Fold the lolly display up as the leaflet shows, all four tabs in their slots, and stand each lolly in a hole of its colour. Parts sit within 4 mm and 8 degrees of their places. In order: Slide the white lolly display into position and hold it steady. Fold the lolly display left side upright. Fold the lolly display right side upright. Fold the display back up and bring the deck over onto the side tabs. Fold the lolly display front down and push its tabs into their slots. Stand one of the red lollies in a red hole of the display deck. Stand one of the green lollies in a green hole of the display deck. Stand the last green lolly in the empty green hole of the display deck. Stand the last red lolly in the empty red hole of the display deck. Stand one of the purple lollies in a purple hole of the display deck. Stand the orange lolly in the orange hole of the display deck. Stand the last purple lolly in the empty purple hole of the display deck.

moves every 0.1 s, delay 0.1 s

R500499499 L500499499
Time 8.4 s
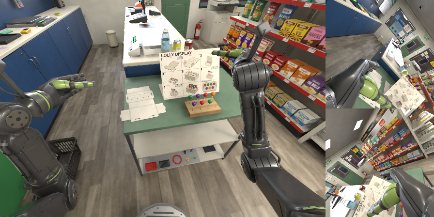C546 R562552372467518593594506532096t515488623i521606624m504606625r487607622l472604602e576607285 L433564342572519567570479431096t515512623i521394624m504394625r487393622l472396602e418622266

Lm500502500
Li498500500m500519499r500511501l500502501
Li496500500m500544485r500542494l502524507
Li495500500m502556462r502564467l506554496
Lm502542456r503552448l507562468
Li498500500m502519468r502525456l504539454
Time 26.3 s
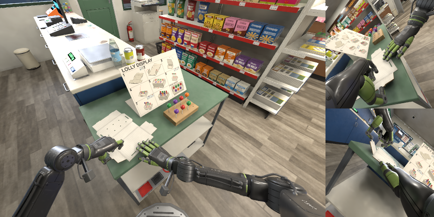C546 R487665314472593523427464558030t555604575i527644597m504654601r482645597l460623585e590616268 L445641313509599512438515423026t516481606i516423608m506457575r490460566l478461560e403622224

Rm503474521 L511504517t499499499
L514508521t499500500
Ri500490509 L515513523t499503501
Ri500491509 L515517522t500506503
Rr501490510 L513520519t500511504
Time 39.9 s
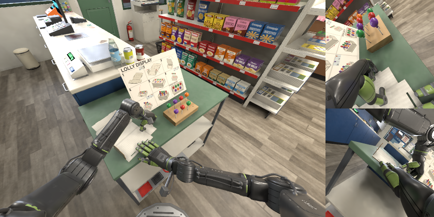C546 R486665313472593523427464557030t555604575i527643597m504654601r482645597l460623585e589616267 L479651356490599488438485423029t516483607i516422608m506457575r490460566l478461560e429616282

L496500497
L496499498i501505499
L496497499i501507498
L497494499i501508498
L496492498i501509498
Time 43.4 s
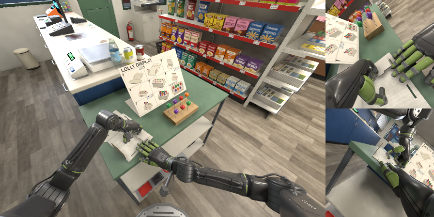C546 R486665313472593523427464558030t555604575i527643597m504654601r483645598l460623585e589616268 L461649338491599488437485423028t516483607i516425607m506457575r490460566l478461560e411620266

Rr499493507 L496503504i499498502
Rr499494506 L496503504
Rr498495505 L495503504i499497502
Rr498494505 L495503503i499496502
Ri500488512 L496503503
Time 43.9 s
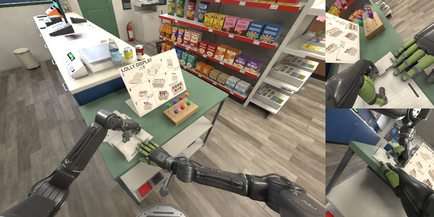C546 R486665313472593523427464558030t555604575i527643597m504654601r483645597l460623585e589616268 L460649339491599489437485424027t516483607i516425607m506457575r490460566l478461560e411620266

L498499505501499499500i499496502
Rr499493507 L501493507503499498500
L507489509504500497500
L511486512504500496500
Rr499493507 L515488517504500496500
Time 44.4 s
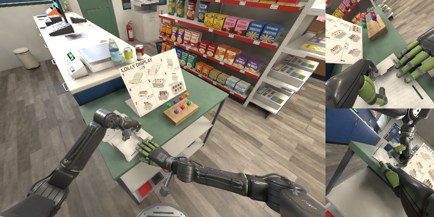C546 R486665313472593523427464557030t555604575i527643597m504654601r482645597l460623585e589616267 L461646341493599492437490423029t516483607i516421609m506457575r490460566l478461560e411620267

L518492521505500496500i500501500
Rr499493508 L519496522504500497500i500502499
L519500521503500498500
Ri500488511 L514501517
Rr500494507 L509501512i500501499
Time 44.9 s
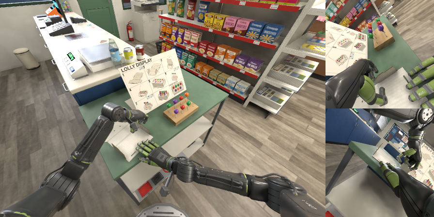C546 R486665313472593523427464557030t555604575i527643597m504654601r482645597l460623585e589616267 L471642351499600499437499422029t516483607i516422608m506457575r490460566l478461560e418619273

L504500506
hold
hold
hold
hold
Rr500493506 L500501503
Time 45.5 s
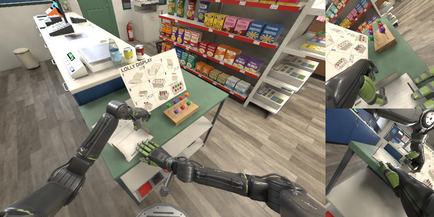C546 R486665313472593523427464557030t555604575i527643597m504654601r482645597l460623585e589616267 L473642354500600500437500422028t516483607i516423607m506457575r490460566l478461560e421619276

Ri500489511 L501501505
Rr500494505 L502500505
Rr500493507 L502500504
L501500503
hold
